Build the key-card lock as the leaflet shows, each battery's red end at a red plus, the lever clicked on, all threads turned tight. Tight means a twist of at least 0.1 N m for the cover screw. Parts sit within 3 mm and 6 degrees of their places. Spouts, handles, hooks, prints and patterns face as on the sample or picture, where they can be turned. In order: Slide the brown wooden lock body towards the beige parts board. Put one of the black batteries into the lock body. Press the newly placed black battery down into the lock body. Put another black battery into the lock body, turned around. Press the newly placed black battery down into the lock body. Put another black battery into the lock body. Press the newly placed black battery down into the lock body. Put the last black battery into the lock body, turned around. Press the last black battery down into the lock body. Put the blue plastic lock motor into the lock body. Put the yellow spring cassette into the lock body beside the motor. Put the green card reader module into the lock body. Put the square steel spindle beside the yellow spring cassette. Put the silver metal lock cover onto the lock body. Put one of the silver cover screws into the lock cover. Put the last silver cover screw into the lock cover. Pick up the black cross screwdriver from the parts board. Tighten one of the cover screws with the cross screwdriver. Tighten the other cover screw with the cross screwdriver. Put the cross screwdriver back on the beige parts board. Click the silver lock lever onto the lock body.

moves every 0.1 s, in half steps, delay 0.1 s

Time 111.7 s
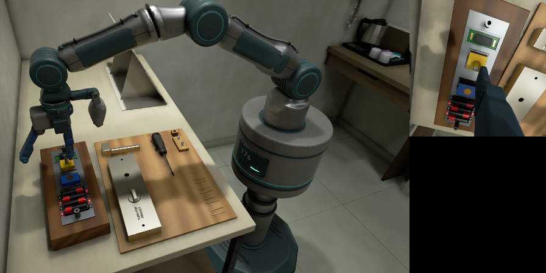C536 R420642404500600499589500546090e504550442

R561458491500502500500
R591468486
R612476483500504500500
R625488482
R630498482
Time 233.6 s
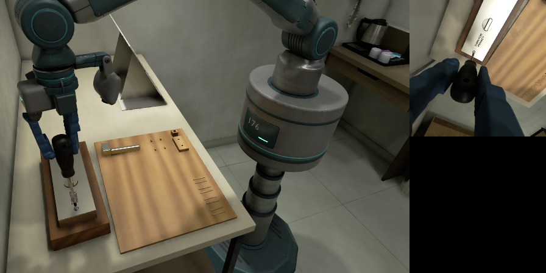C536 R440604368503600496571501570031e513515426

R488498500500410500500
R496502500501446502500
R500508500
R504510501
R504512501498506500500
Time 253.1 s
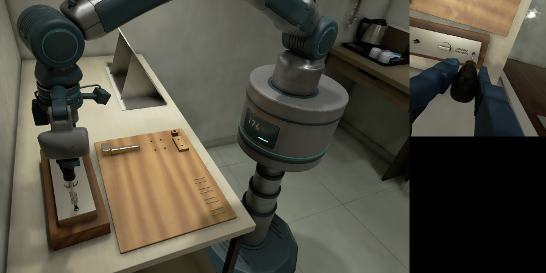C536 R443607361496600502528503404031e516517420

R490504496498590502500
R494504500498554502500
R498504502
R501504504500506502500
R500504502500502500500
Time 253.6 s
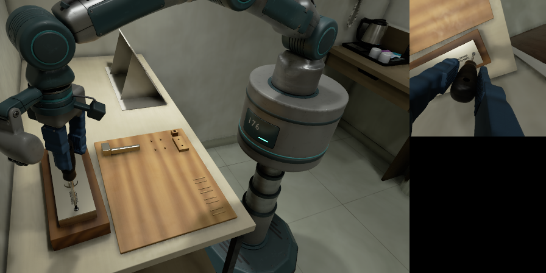C536 R441607359496600503476502403031e514522418

hold
hold
R503496503498496501500
R505490503500488500500
R508486506500466500500
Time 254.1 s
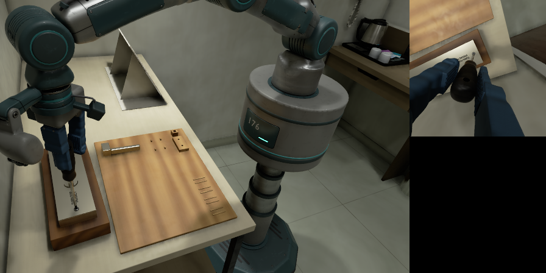C536 R441607359497600503477502403031e514523418

R510484508500438500500
R514488512500408500500
R514494516500388500500
R513496518502378498500
R509496521503376499500
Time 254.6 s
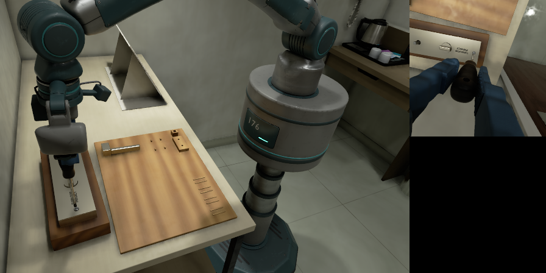C536 R443605362496600500546502411031e517516421

R504498519501374498500
R500496520500374500500
R496496521500376500500
R494498519502376499500
R490498515502374500500
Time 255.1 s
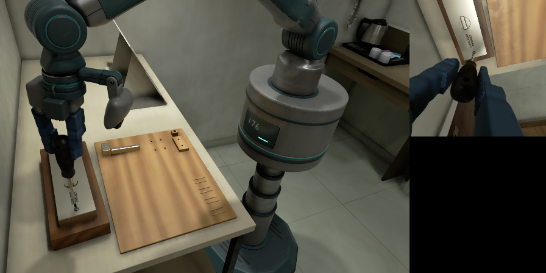C536 R443605366498600496599502489031e516511425

R487498511502374500500
R487496508499374502500
R485496505499378502500
R486496503501390501500
R488500501501410502500
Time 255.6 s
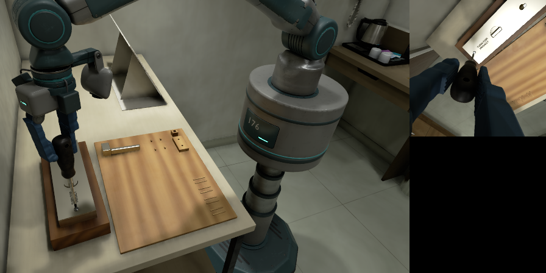C536 R439605368502600496546502589031e513516426

R496502500500446500500
R502506500
R502508502
R504510501500504502500
R509508503498532500500
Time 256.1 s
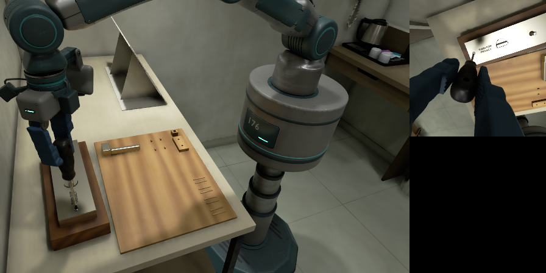C536 R437607368503600498516502599031e511520424

R514504502498566500500
R516504500498598500500
R520504496499616498500
R520504495497626499500
R520504492497628500500
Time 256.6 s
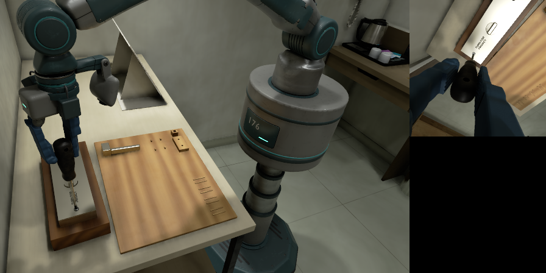C536 R441607368500600497577502564031e513516425

R517504489497626501500
R512504485498626499500
R509504483498628500500
R507504483496628500500
R502504485496626501500
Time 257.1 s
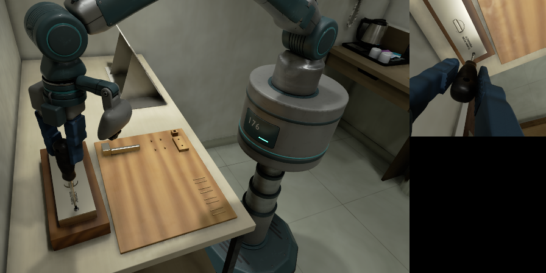C536 R444607364497600499592502460031e516513423

R497504483497626502500
R492504485499628501500
R489504488497626500500
R490504494497612501500
R490504496498590502500
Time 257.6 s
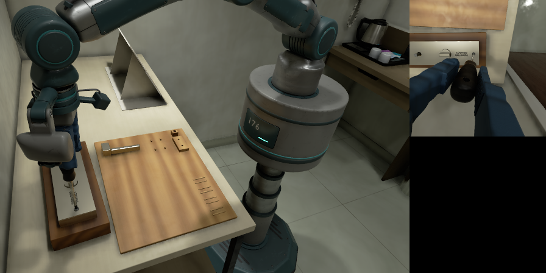C536 R442607360497600502507502400031e515520419

R496504500498554502500
hold
R501504504498506500500
R500504502500502500500
hold
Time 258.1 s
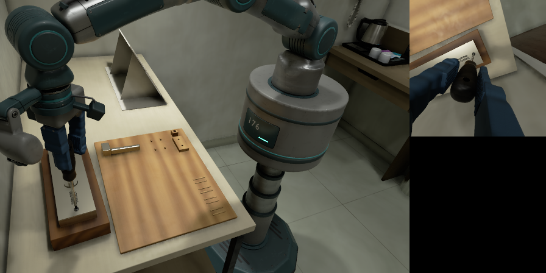C536 R441607359497600503475502403031e514523418

hold
hold
R503496503498496501500
R503490505498488501500
R506486507500466500500
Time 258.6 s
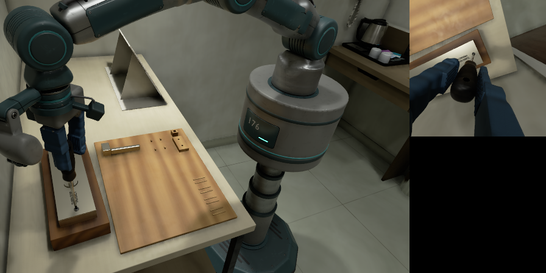C536 R441607359497600503477502403031e514524418

R510484508500438500500
R514488510500408500500
R516494516500388500500
R513496518502378498500
R509496521503376499500
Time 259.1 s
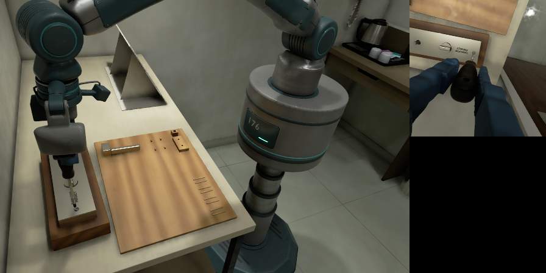C536 R443605362496600500546502411031e516516421

R504498519501376498500
R501498521501374499500
R498496520500374500500
R493496517500374500500
R490496515502376500500
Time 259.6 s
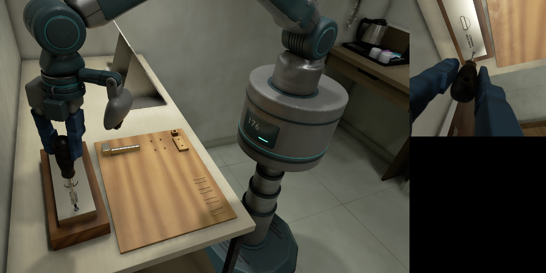C536 R443605366498600496600502501031e516512424

R487498513502374500500
R485498507502374501500
R484496507499378502500
R486498503500392500500
R490496499500410500500
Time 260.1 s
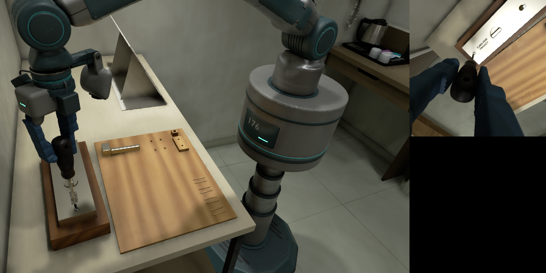C536 R439605368502600497546502589031e513516425

R495500498501446502500
R500502500
R504502501498496502500
R504502501
R504506501
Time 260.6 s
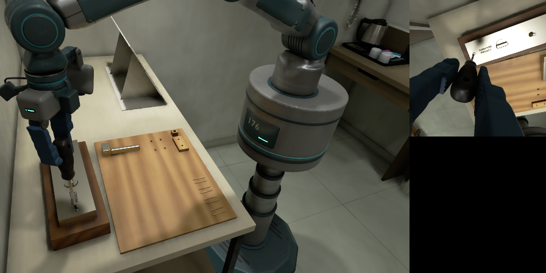C536 R437606368502600497515502599031e511519424

R502510502500502498500
R504508501500516500500
R509506503498534500500
R513506502498562500500
R515506500498580501500
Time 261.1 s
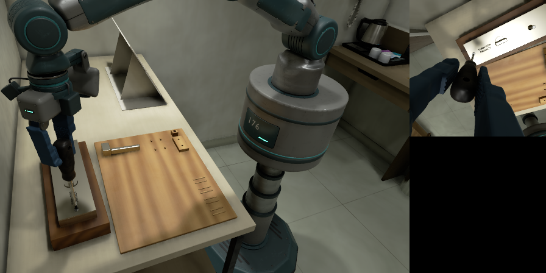C536 R438607368502600497530502595031e511519425

R513506499500574500500
R511506498498554501500
R506506501497528500500
hold
hold
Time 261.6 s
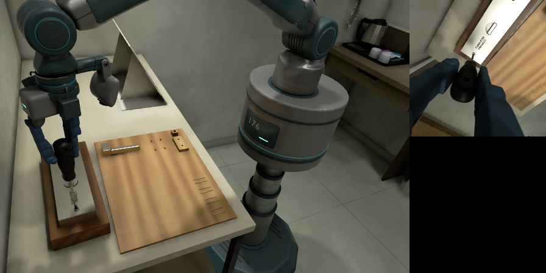C536 R440607368501600497570502572031e513516425

hold
R506506500499516501500
R509506497499536501500
R511506497499564501500
R512506494497582500500
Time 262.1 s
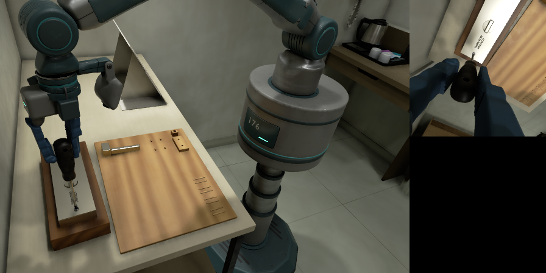C536 R441607368500600497580502560031e514515425

R510506495497574501500
R509506495498552499500
R505506497498528499500
hold
hold
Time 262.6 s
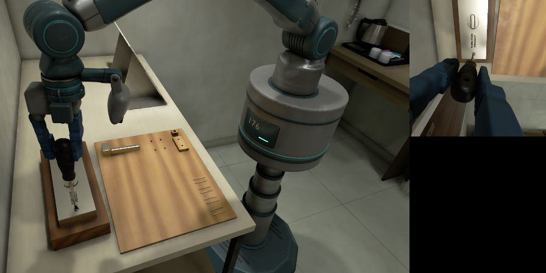C536 R443607367499600497598502518031e515513424

R505506497498526500500
R507506495498550502500
R507506493500562502500
R506506492498558500500
R504504496498538500500
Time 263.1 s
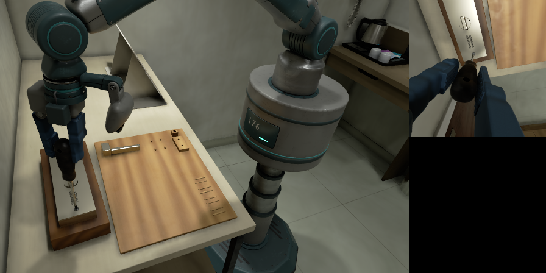C536 R443607365497600498599502487031e516513424

R502506500498518500500
hold
hold
R501500504498498500500
R501496504498494500500
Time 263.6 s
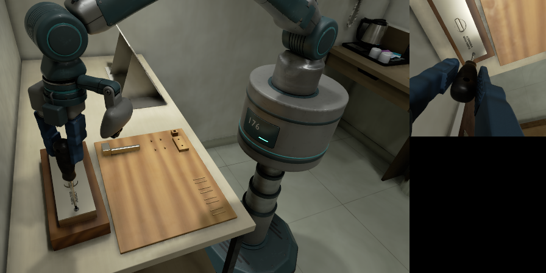C536 R444607365497600498597502477031e516513423

R501490504498494500500
R502484502
R502478502
R505478505498504500500
R508476511495514497500
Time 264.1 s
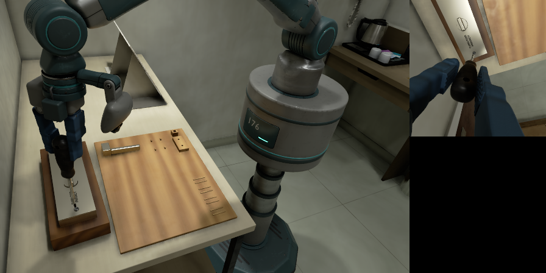C536 R443605365497600497598502480031e517512424

R512472516490526494500
R519470526485542489500
R528472537481554485500
R535474549480562482500
R538478554480564479500
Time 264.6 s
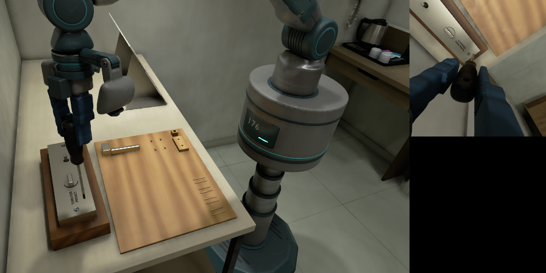C536 R448599371503599486586490449031e519503431

R540484557483564475500
R541488560483562472500
R542492561484562470500
R543494564486562468500
R545494565487560466500
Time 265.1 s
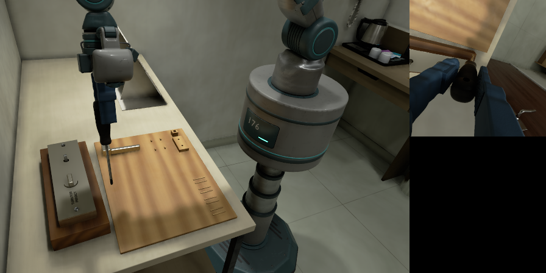C536 R456596384511594468546467418031e523489445

R545494565489558463500
R547496565490558460500
R546496563491556458500
R544498563491556455500
R544502563492554454500
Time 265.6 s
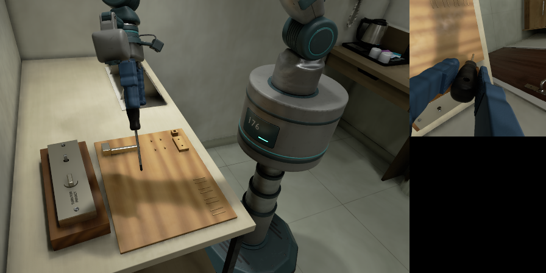C536 R468595402520584449480453414031e526482458

R544512563494552452500
R545524559495548450500
R541548558495546449500
R537568553497544449500
R533592545497540451500
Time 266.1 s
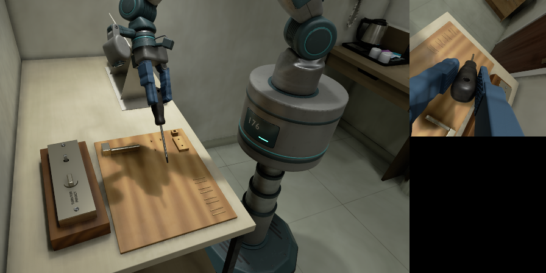C536 R478602418527570434428470438031e522483469

R529606538498534454500
R522610526499526462500
R515600517500520472500
R511580509501512484500
R506558506500506491500
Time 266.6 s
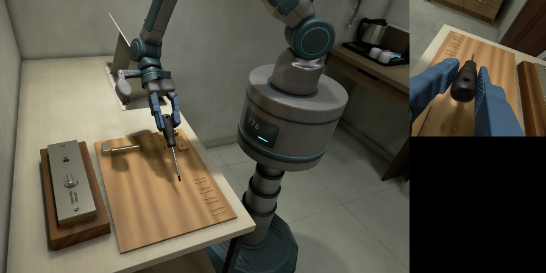C536 R483629425532558425409498459031e504502475

R504532502
R503516499
hold
hold
hold
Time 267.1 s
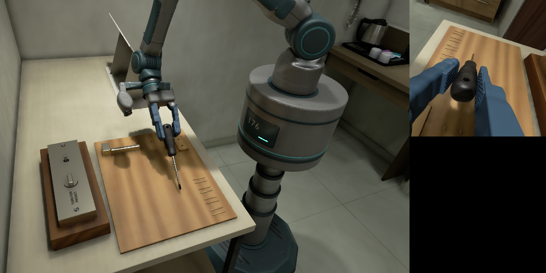C536 R483635426532558425408500460031e499510476

R502498501
hold
R503498499
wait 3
R503502499500502500500
R503508499
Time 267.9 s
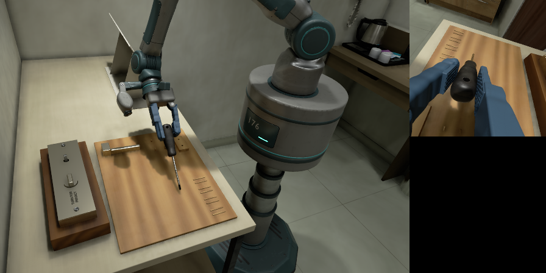C536 R483636425532558425408500460031e499510476

R503518497
R503524499
R504532500
R504536502
R503542499504500502500
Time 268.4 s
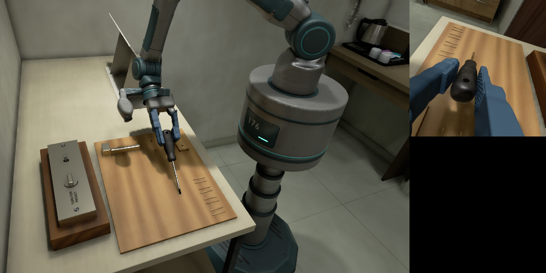C536 R483641425532556424408500461031e496515476

R503542499
R503540497
R503538499
R503538499
R502536501
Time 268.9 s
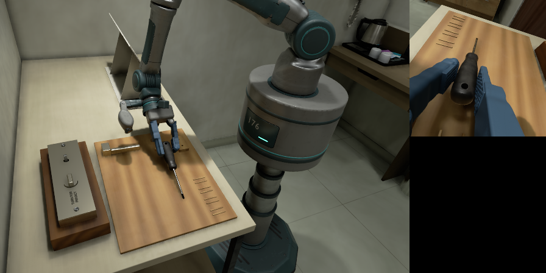C536 R483651425532557424408500461031e492524476

R502532501
R504526502
R503516499
R503508499
hold
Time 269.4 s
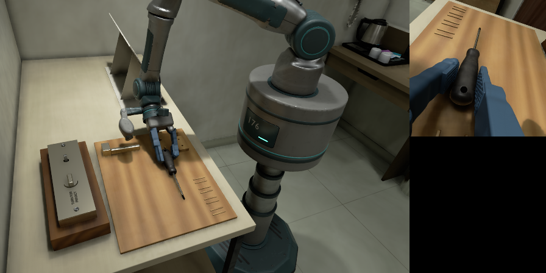C536 R483658425532557424408500461031e490530476

hold
hold
R503500497504500502513
R503498497
R502496496501500503500
R500492500
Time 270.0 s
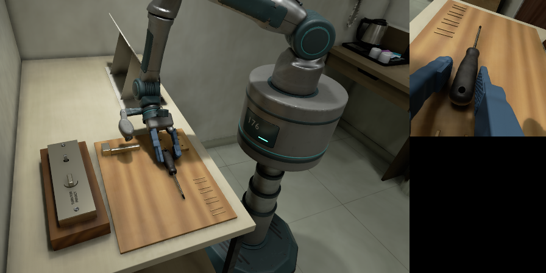C536 R483659425532558425408501461044e490530475

R502488501
R502480501
R503466499
R503450499
R503428499
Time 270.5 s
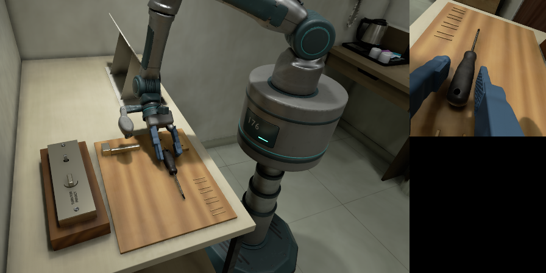C536 R483655425532558425408500461044e491527475

R502408501
R502384501
R502370501
R504360500
R504356500
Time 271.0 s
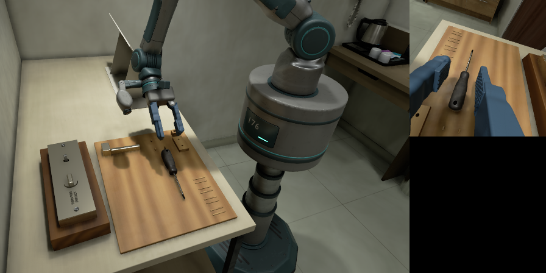C536 R483631425531558425408500461044e501506476

R503356499
R503362499
R503382499
R504404500
R503438499
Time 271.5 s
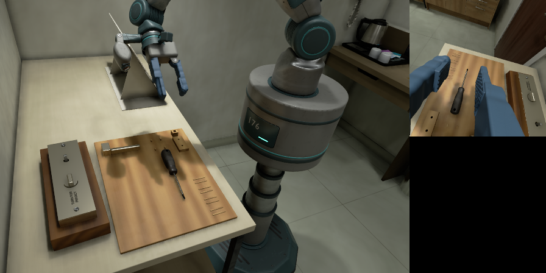C536 R483597425531558425408499461044e521484476

R503464499
hold
R503494499500500500500
hold
hold
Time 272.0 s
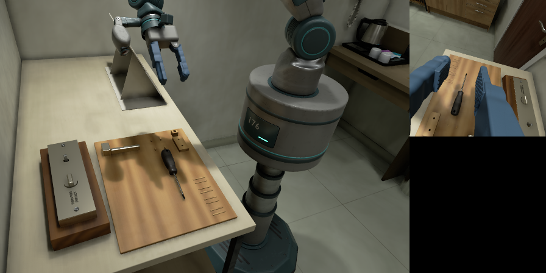C536 R483588425532558425408500461044e526480477

R502498501
R502500501
R502506501e496512500
R503518499e496522498
R503530499e498536499
R503540499e498544499
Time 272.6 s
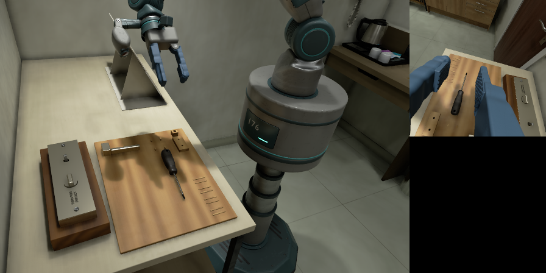C536 R483590425532558425408500461044e526482477

R504548500e494550499
R504550500e492550499
R504548500e492550499
R503546499e494548499
R503540499e498546499
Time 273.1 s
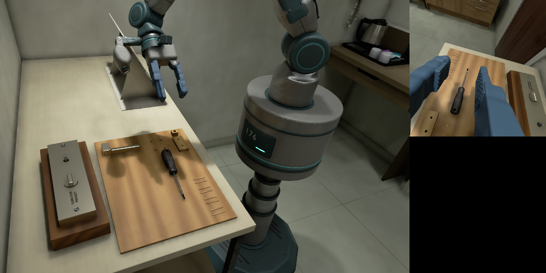C536 R483603425532558425408500461044e525493477

R503542499e498548499
R504544502e498548499
R504542502e497548501
R502540501e498546499
R503542499e496546498
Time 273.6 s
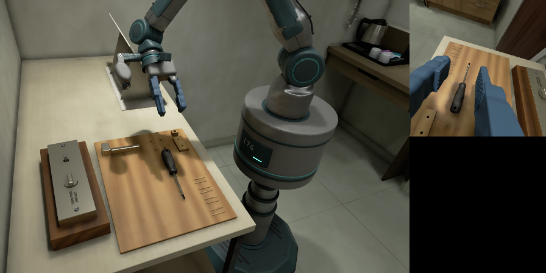C536 R483613425532558425408500461044e525505477

R503542499e496546498
R504540500e498546499
R504540500e500546500
R504542500e498548499
R503542499e496548498
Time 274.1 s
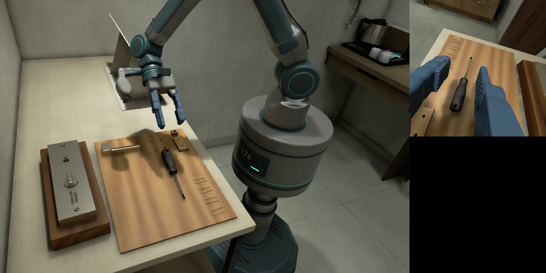C536 R483625425532558425408500461044e525516477

R502544501e496548500
R502542501e498546499
R502540501e498546499
R503534499e503542499
R503526499e504538500
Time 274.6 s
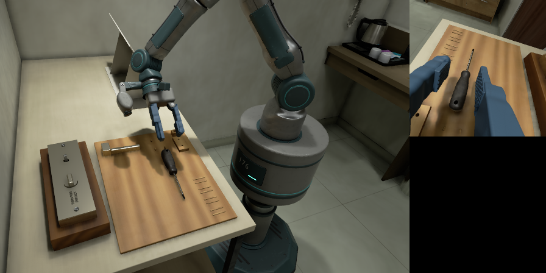C536 R483637425532558425408500461044e525527477

R503514499e503524499
hold
hold
hold
hold
